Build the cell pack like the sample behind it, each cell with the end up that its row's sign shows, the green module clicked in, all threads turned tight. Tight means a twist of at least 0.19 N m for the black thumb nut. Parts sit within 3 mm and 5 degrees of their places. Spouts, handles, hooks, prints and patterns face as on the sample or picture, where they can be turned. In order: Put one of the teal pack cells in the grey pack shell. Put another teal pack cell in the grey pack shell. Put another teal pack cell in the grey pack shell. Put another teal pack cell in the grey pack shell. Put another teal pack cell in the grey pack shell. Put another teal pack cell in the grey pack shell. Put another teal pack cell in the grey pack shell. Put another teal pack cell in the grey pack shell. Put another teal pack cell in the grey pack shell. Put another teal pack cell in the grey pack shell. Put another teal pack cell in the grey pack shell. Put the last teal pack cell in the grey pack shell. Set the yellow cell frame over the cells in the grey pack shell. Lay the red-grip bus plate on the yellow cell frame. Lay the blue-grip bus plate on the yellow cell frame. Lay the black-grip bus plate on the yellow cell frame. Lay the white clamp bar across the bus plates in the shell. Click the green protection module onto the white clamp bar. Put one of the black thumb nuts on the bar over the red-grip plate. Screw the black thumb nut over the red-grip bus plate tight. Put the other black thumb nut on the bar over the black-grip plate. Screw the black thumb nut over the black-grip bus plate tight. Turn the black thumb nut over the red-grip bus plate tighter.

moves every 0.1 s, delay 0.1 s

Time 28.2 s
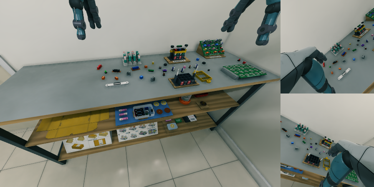C544 R578515339500600500499500600119t521486652i530630654m506630655e652467223 L458514348500600500500500400119t521514652i530370654m506370654e356502284

hold
R500498500 L500498500
R500494499e499494499 L500494499e503505506
R500489499e499488498 L500488499e504505509
R500483499e499481497 L500484499e505501509
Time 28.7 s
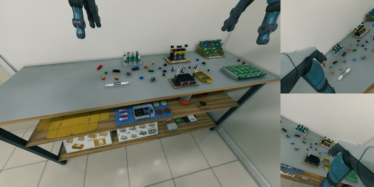C544 R578514339500600500499500600119t521486652i530630654m506630655e651467223 L458513348501600500500500400119t521514652i530370654m506370654e357503285

R500479499e498477497 L500480499e506495507
R500475500e497475497 L501475500e507491507
R500473500e497475497 L500473500e508490507
R500476500501500500500e498476497 L500476500e506489505
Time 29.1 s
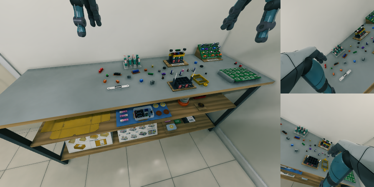C544 R578513341500600500499500600119t521486652i530630654m506630655e650467224 L458512350501600500500500400119t521514652i530370654m506370654e359510290

R500477500e498476497 L500477500e505487503
R500478500e498476498 L500477500501500501500e504485502
R500477500e498476498 L500478500e504485502
R500477500e498476498 L500478500e504485502
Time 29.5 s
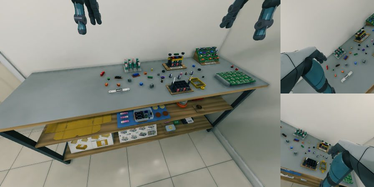C544 R578513343500600501499499600119t521486652i530630654m506630655e649466225 L458512352500600501500501400119t521514652i530370654m506370654e361514294

R500477500e498476498 L500477500e504484502
R500477500e498476498 L500476500e504483502
R500478500e498476498 L501478500e503484501
R500478500e498476498 L501479500e503484501
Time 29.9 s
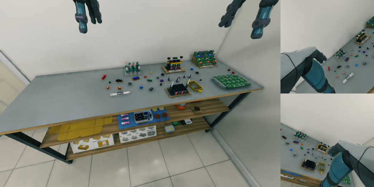C544 R578512346500600501499499600119t521486652i530630654m506630655e648466226 L458511355500600501500501400119t521514652i530370654m506370654e363517297

R500478500e498476498 L500477500e503483500
R500477500e498476497 L500477500e503483500
R500478499e498477497 L500479500e503484500
R500479499e498477498 L500480500e503485500
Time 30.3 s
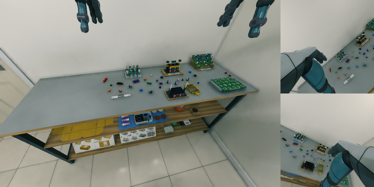C544 R578512348500600501499499600119t521486652i530630654m506630655e647465228 L458512357500600501500501400119t521514652i530370654m506370654e365519300

R500478500e498476498 L500478500e503484500
R500479501e498475498 L500479499e503484499
R500479500e498474497 L500479499e503484498
R500479500e497473497 L500479500e504484498
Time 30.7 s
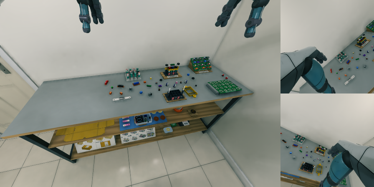C544 R578513351500600501499499600119t521486652i530630654m506630655e646465230 L458513360500600501500501400119t521514652i530370654m506370654e366523303

R500480500e497473497 L500480501e504485498
R500485501e498475499 L500484501e504488497
R500490501e498476500 L500490501e503491496
R500496502499500500500e498485501 L501496502499500500500e504499499
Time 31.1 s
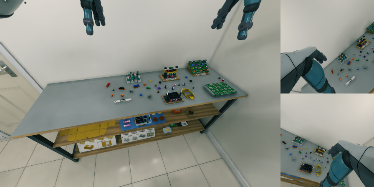C544 R578516356500600501499499600119t521486652i530630654m506630655e645465235 L458516365500600501500501400119t521514652i530370654m506370654e368527307

R500501502 L500502502e505506503
hold
R500497501
hold
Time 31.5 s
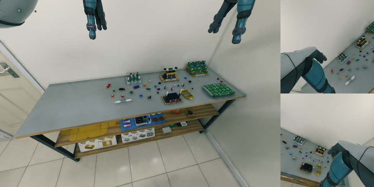C544 R578520358500600500499500600119t521486652i530630654m506630655e645463237 L458519367500600500500500400119t521514652i530370654m506370654e369531308

hold
B501501501
B509506507
L500500501 B521514517
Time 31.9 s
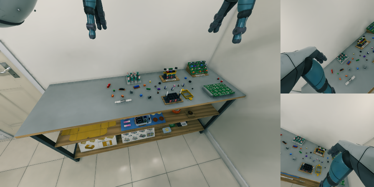C544 R578519358500600500499500600119t521486652i530630654m506630655e644463237 L458519367500600500500500400119t522514652i530370654m506370654e369531309

B534522527
B544529534
B549533538
B550534539
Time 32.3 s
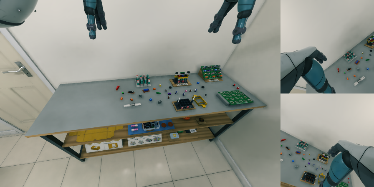C544 R578520358500600500499500600119t521486652i530630654m506630655e646464232 L458519367500600500501500400119t521514652i530370654m506370654e372531308

B546531536
B538525530
B526517521
B513509511
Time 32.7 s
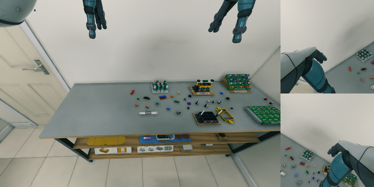C544 R578519358501600500499500600119t521486652i530630654m506630655e647463233 L458519367501600500500500400119t521514652i530370654m506370654e372531307

L505497495
hold
hold
hold
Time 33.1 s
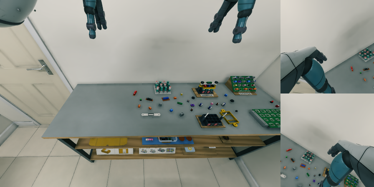C544 R578519358500600500499500600119t521486652i530630654m506630655e644463237 L458519367500600500500500400119t521514652i530370654m506370654e369531309

hold
hold
hold
hold
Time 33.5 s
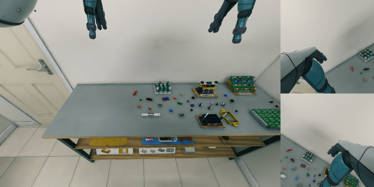C544 R578519358500600500499500600119t521486652i530630654m506630655e645463236 L458519367500600500500500400119t521514652i530370654m506370654e370531308

hold
hold
hold
Ri498500500m500488500
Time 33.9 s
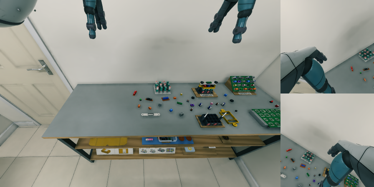C544 R578519358500600500499500600119t521486652i530630654m506630655e644463237 L458519367500600500500500400119t521514652i530370654m506370654e369531309

Ri495500500m500458491
Ri493500499m501432464
Ri494500499m502439445
Rm501466453
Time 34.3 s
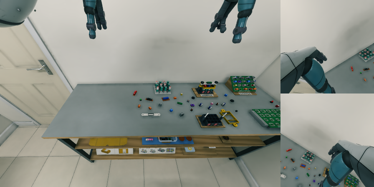C544 R578519358500600500499500600095t521486652i524629653m508574634e645463237 L458519367500600500500500400119t521514652i530370654m506370654e369531309

Rm501491472
Rm501498490
Rm501499494
hold
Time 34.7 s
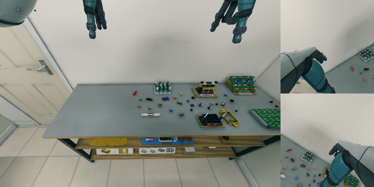C544 R578519358500600500499500600085t521486652i522629653m508555595e645463237 L458519367500600500500500400119t521514652i530370654m506370654e369531309

hold
R501500500
R502500500
R505499501501501501500
R508499501501501502500
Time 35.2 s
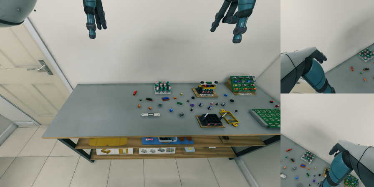C544 R578519358500600500499500600085t521486652i522629653m509554593e645464237 L458519367500600500500500400119t521514652i530370654m506370654e369531309

R511499501501501502500
R514499502502501503500
R517498502503502503500e510511491
R519499502503502504500e511513489
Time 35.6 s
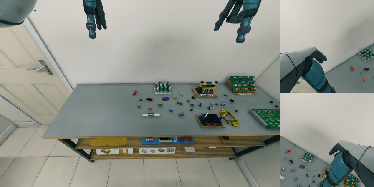C544 R582519359497600502501498600085t521486652i522629653m509554593e648467235 L458519367500600500500500400119t521514652i530370654m506370654e369531309

R520499502503502504500e512516489
R522501502503502505500e514521490
R524502503503502505500e515523489
R526503504504502506500e516525489
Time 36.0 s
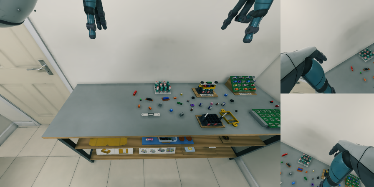C544 R590518360491599507504493600085t521486652i522629653m509554593e653474230 L458519367500600500500500400119t521514652i530370654m506370654e369531309

R527505504504502506500e516528489
R527506504504502507500e516530490
R526509504504502507500e516534491
R525509505505502507500e516537492
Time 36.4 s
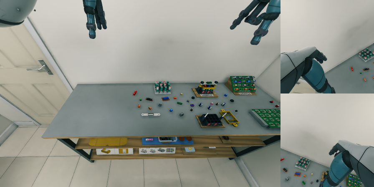C544 R601520361482598513507489599085t521486652i522629653m509554593e660486226 L458519367500600500500500400119t521514652i530370654m506370654e369531309

R524513506504502508500e515539494
R523515508504501508500e514541496
R521518509505501508500e512542498
R517520510505501508500e511545500
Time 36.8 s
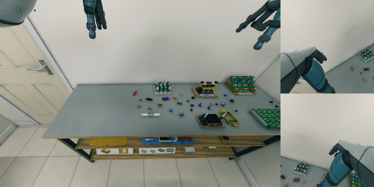C544 R611525364471594519511483598085t521486652i522629653m509554593e666502223 L458519367500600500500500400119t521514652i530370654m506370654e369531309

R514521511505500508500e509546503
R511523513504499508500e507547507
R508525516504499508500
R505527518504499507500e503548514
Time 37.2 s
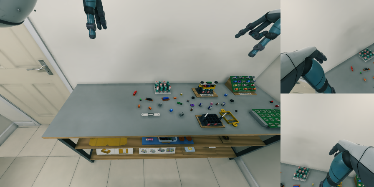C544 R617533369460588526513478597085t521486652i522629653m509554593e670522224 L458519367500600500500500400119t521514652i530370654m506370654e369531309

R502530519503498505500e500548516 Le500500500
R500532521502498504500e497548521
R498533523502497503500e495546522
R496537525501496501500e492543526
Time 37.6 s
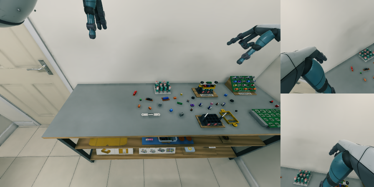C544 R618545377452583528513475596085t521486652i522629653m509554593e670542231 L458519367500600500500500400119t521514652i530370654m506370654e369531309

R493540527500495499500e489542531
R489539528500494497500e487538533
R484541528499494495500e485534534
R480540529498493494500e482531537
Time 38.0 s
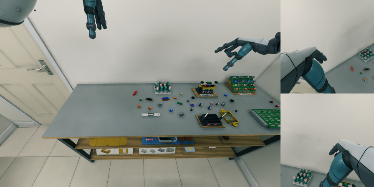C544 R615561388450583525506475597085t521486652i522629653m509554593e666560243 L458519367500600500500500400119t521514652i530370654m506370654e369531309

R475537529498491494500e479529540
R471537528498490493500e478525541
R467534528498490492500e477519540
R463530527499490491500e475515541
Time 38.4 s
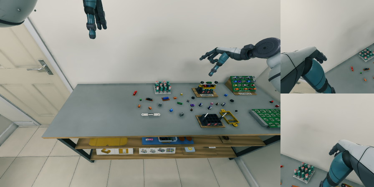C544 R606578399455588516491478597085t521486652i522629653m509554593e658572260 L458519367500600500500500400119t521514652i530370654m506370654e369531309

R461525525499489491500e474512540
R459523523499488491500e474509540
R458519522499488491500e473505538
R458517521500489491500e473503537
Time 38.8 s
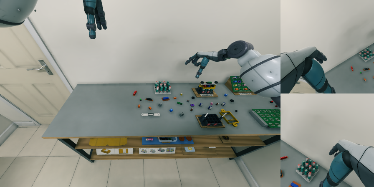C544 R590589410464593507473482595085t521486652i522629653m509554593e647577277 L458519367500600500500500400119t521514652i530370654m506370654e369531309

R459513519500489491500e473500534
R461512516500489491500e474499533
R462506515501489491500e474496530
R465506513501490491500e475495528
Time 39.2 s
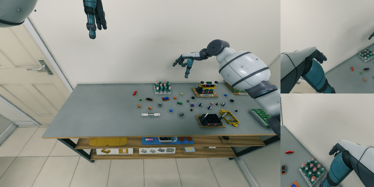C544 R574596418476597502456487589085t521486652i522629653m509554593e636577292 L458519367500600500500500400119t521514652i530370654m506370654e369531309

R467503512501491492500e477494526
R470503510500491493500e479493523
R473502509501492493500
R476498508501493493500
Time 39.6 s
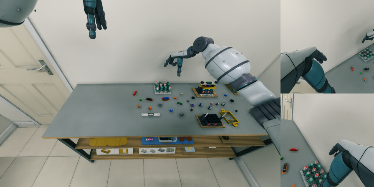C544 R560598423487599499442493581085t521486652i522629653m509554593e626575303 L458519367500600500500500400119t521514652i530370654m506370654e369531309

R479500506501494494500
R482499506501494495500
R485500504501495496500
R489499503500497497500
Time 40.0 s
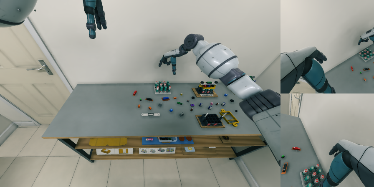C544 R552598426496600500434498575085t521486652i522629653m509554593e619573310 L458519367500600500500500400119t521514652i530370654m506370654e369531309

R492499502500498498500e495494506
R495499501
R498500500500499499500
hold
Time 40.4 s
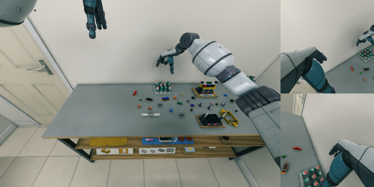C544 R548598427500600500432500573085t521486652i522629653m509554593e616571312 L458519367500600500500500400119t521514652i530370654m506370654e369531309

hold
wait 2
R501499499501500500500t500502501i499490502
R502500496502500498500t500506501i499487502
R503514491504500497500t500509501i500485501
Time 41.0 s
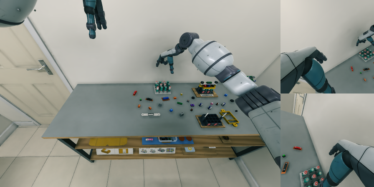C544 R548598427500600500431500573084t521486652i522628653m509554593e616571312 L458519367500600500500500400119t521514652i530370654m506370654e369531309

R504530487505500495500t500511501i500488500
R506545484506500494500t500511501i500489500
R507548484507500493500i500490500
R506548484506500494500t500504498i500489500
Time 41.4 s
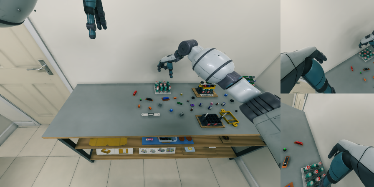C544 R550608422507600507431500573062t522499655i521610654m509554593e621576306 L458519367500600500500500400119t521514652i530370654m506370654e369531309

R504541487505500495500t500506499i500489500e512514482
R502529492503500497500t500509499i500489500
R501518496502500498500t500510500i501489500
R501509499t500511500i501489500
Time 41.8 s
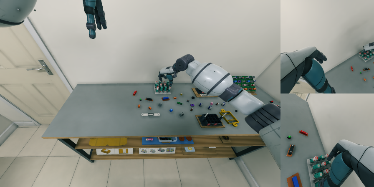C544 R552625417514598514431500573048t522506653i521596654m509554593e626583299 L458519367500600500500500400119t521514652i530370654m506370654e369531309

Rt500511500i501491500
Rt499512500i500496500
Rt500511500i500497500
Rt500510500
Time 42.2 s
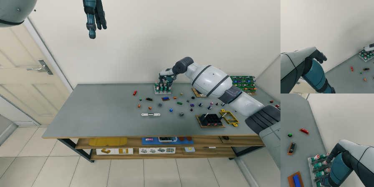C544 R552627417515598515431500573030t522519653i523585654m509554593e626584298 L458519367500600500500500400119t521514652i530370654m506370654e369531309

Rt500502500i500499500
Rt501514497i502484496m500500498
Rt500501500i500499500m500501500
Rt500503501i500502501
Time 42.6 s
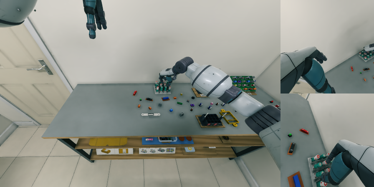C544 R552627417515598515431500573019t521528653i523582654m509554592e626584298 L458519367500600500500500400119t521514652i530370654m506370654e369531309

Rt500506500i500498500
Rt502524494i504478493m500500497
Rt499500500i500503500m500500501
Rt499493501
